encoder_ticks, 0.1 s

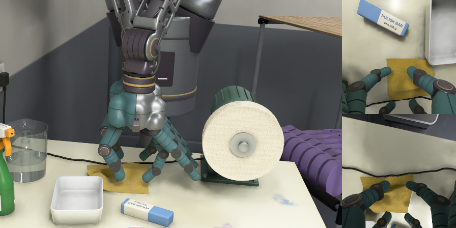R joints -11 63 -2 97 -43 28 -51, 671 -14 851, 3 0 -100, -19 98 0, 46, tips 0 -41 231, 37 160 210, 0 33 234, -37 160 210. L joints -13 73 -8 70 -18 41 120, 805 8 851, 2 0 -100, 9 -100 0, 45, tips 0 38 232, 37 -164 206, 0 -35 235, -37 -164 207. Torso joints 235. Camera 1904 126 1406, -95 -3 -33, -5 100 8
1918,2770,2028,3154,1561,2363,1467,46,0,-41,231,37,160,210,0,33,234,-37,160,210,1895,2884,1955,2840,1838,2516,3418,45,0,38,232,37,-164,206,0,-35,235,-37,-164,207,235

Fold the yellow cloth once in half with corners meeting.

1915,2782,2027,3148,1559,2359,1468,37,0,-34,230,37,161,208,0,26,232,-37,161,208,1898,2895,1954,2831,1840,2515,3421,45,0,38,232,37,-165,207,0,-35,235,-37,-164,206,235
